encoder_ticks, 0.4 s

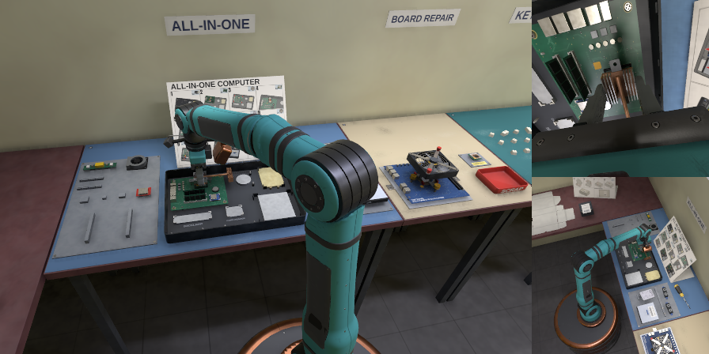R joints -34 4 105 0 71 116, 579 346 44, -1 0 -100, 99 14 -1, 43. Camera -293 213 786, 75 -8 -65, -7 -100 3
1665,2096,3240,2050,2858,3363,43

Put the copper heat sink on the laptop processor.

1665,2098,3248,2052,2846,3359,33
